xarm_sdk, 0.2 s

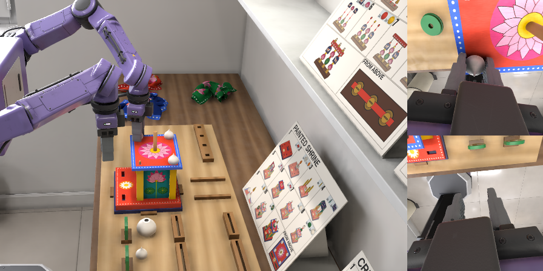R 432 -287 299, 0 0 -100, 17 -99 0, 39. L 501 2 185, 0 0 -100, -18 -98 0, 30. Base. Camera 564 -1438 1012, 9 86 -50, 100 -7 6
right.set_servo_cartesian([432.4, -286.9, 299.2, 179.8, 0.0, 9.9])
right.set_gripper_position(352)
left.set_servo_cartesian([500.6, 2.0, 185.3, -180.0, -0.1, -10.2])
left.set_gripper_position(268)
base.move(0.0, 0.0, 0.0)

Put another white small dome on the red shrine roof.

right.set_servo_cartesian([432.4, -286.7, 299.2, 179.8, 0.0, 9.9])
left.set_servo_cartesian([500.5, 1.9, 185.1, -180.0, -0.1, -10.2])
left.set_gripper_position(359)
